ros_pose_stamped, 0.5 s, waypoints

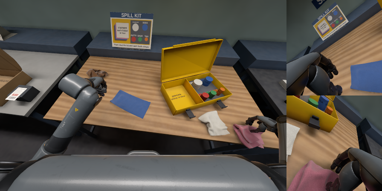R 308 -692 42, -9 2 -100, 95 -28 -10, 34, tips 17 22 123, 26 72 125, 6 72 125, -13 40 67. L 464 235 216, 8 1 -100, -99 -6 -8, 28, tips 17 -25 123, 25 -69 125, 6 -69 125, -13 -40 66. Base. Head 0 55. Camera 122 0 660, 57 0 -82, 0 -100 0
right_pose: {position: {x: 0.3084, y: -0.6921, z: 0.0420}, orientation: {x: -0.800, y: -0.598, z: 0.031, w: 0.037}}
right_gripper: {position: 0.0337}
right_thumb: {thumb_x: 0.0168, thumb_y: 0.0218, thumb_z: 0.1235}
right_index: {index_x: 0.0258, index_y: 0.0720, index_z: 0.1247}
right_middle: {middle_x: 0.0056, middle_y: 0.0718, middle_z: 0.1248}
right_ring: {ring_x: -0.0131, ring_y: 0.0400, ring_z: 0.0666}
left_pose: {position: {x: 0.4642, y: 0.2350, z: 0.2158}, orientation: {x: -0.729, y: 0.683, z: -0.026, w: 0.032}}
left_gripper: {position: 0.0277}
left_thumb: {thumb_x: 0.0169, thumb_y: -0.0246, thumb_z: 0.1235}
left_index: {index_x: 0.0255, index_y: -0.0688, index_z: 0.1249}
left_middle: {middle_x: 0.0056, middle_y: -0.0687, middle_z: 0.1248}
left_ring: {ring_x: -0.0131, ring_y: -0.0403, ring_z: 0.0664}
base: {forward: 0.0000, left: 0.0000, turn_left: 0.000}
head: {pan: 0.001, tilt: 0.961}

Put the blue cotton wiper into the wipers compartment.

right_pose: {position: {x: 0.2810, y: -0.6625, z: 0.1888}, orientation: {x: -0.746, y: -0.666, z: 0.005, w: 0.003}}
right_gripper: {position: 0.0339}
right_thumb: {thumb_x: 0.0169, thumb_y: 0.0213, thumb_z: 0.1234}
right_index: {index_x: 0.0263, index_y: 0.0719, index_z: 0.1246}
right_middle: {middle_x: 0.0056, middle_y: 0.0720, middle_z: 0.1248}
right_ring: {ring_x: -0.0135, ring_y: 0.0405, ring_z: 0.0662}
left_pose: {position: {x: 0.4640, y: 0.2352, z: 0.2157}, orientation: {x: -0.728, y: 0.684, z: -0.025, w: 0.032}}
left_gripper: {position: 0.0276}
left_thumb: {thumb_x: 0.0170, thumb_y: -0.0246, thumb_z: 0.1235}
left_index: {index_x: 0.0259, index_y: -0.0687, index_z: 0.1249}
left_middle: {middle_x: 0.0056, middle_y: -0.0686, middle_z: 0.1248}
left_ring: {ring_x: -0.0133, ring_y: -0.0409, ring_z: 0.0668}
